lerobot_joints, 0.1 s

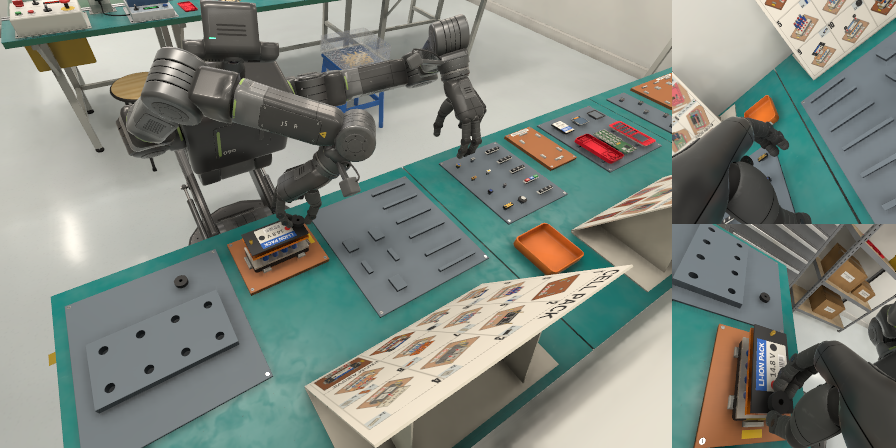R joints 155 -11 -128 66 143 -114 169, 505 -10 84, -1 0 -100, -44 -90 0, 21, tips 16 28 124, 24 64 125, 5 64 124, -10 42 56, -22 42 51. L joints 137 76 -74 107 89 -95 31, 504 388 147, 0 -1 -100, -100 -1 0, 74, tips 15 -2 124, 24 -91 126, 7 -91 125, -10 -40 66, -21 -39 59. Torso joints 73. Base. Camera 960 -217 639, -55 36 -75, 50 86 5
{"right_j1.pos": 155.3, "right_j2.pos": -10.7, "right_j3.pos": -127.7, "right_j4.pos": 66.0, "right_j5.pos": 143.3, "right_j6.pos": -113.9, "right_j7.pos": 168.6, "right_grip.pos": 22, "right_thumb_x.pos": 15.5, "right_thumb_y.pos": 28.1, "right_thumb_z.pos": 124.1, "right_index_x.pos": 23.6, "right_index_y.pos": 64.5, "right_index_z.pos": 124.6, "right_middle_x.pos": 5.4, "right_middle_y.pos": 64.3, "right_middle_z.pos": 124.2, "right_ring_x.pos": -9.9, "right_ring_y.pos": 42.5, "right_ring_z.pos": 55.7, "right_little_x.pos": -21.7, "right_little_y.pos": 41.7, "right_little_z.pos": 50.6, "left_j1.pos": 136.7, "left_j2.pos": 76.4, "left_j3.pos": -74.4, "left_j4.pos": 107.3, "left_j5.pos": 88.6, "left_j6.pos": -94.9, "left_j7.pos": 30.9, "left_grip.pos": 77, "left_thumb_x.pos": 14.8, "left_thumb_y.pos": -2.2, "left_thumb_z.pos": 124.2, "left_index_x.pos": 23.8, "left_index_y.pos": -90.7, "left_index_z.pos": 125.5, "left_middle_x.pos": 6.5, "left_middle_y.pos": -90.9, "left_middle_z.pos": 125.2, "left_ring_x.pos": -9.9, "left_ring_y.pos": -40.1, "left_ring_z.pos": 65.9, "left_little_x.pos": -21.5, "left_little_y.pos": -38.7, "left_little_z.pos": 59.5, "t1.pos": 72.9, "forward.pos": 0.0, "left.pos": 0.0, "turn_left.pos": 0.0}

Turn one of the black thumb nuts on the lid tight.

{"right_j1.pos": 152.1, "right_j2.pos": -4.2, "right_j3.pos": -113.1, "right_j4.pos": 77.1, "right_j5.pos": 122.5, "right_j6.pos": -113.5, "right_j7.pos": 156.4, "right_grip.pos": 27, "right_thumb_x.pos": 15.5, "right_thumb_y.pos": 26.1, "right_thumb_z.pos": 124.1, "right_index_x.pos": 23.6, "right_index_y.pos": 66.2, "right_index_z.pos": 124.5, "right_middle_x.pos": 5.4, "right_middle_y.pos": 67.4, "right_middle_z.pos": 124.2, "right_ring_x.pos": -10.0, "right_ring_y.pos": 42.7, "right_ring_z.pos": 55.6, "right_little_x.pos": -21.3, "right_little_y.pos": 41.7, "right_little_z.pos": 50.4, "left_j1.pos": 136.7, "left_j2.pos": 76.4, "left_j3.pos": -74.4, "left_j4.pos": 107.3, "left_j5.pos": 88.6, "left_j6.pos": -94.9, "left_j7.pos": 30.9, "left_grip.pos": 77, "left_thumb_x.pos": 14.9, "left_thumb_y.pos": -2.3, "left_thumb_z.pos": 124.2, "left_index_x.pos": 23.8, "left_index_y.pos": -90.9, "left_index_z.pos": 125.5, "left_middle_x.pos": 6.4, "left_middle_y.pos": -90.4, "left_middle_z.pos": 125.2, "left_ring_x.pos": -9.9, "left_ring_y.pos": -40.2, "left_ring_z.pos": 65.9, "left_little_x.pos": -21.2, "left_little_y.pos": -38.6, "left_little_z.pos": 59.5, "t1.pos": 73.0, "forward.pos": 0.1, "left.pos": -0.1, "turn_left.pos": 0.0}
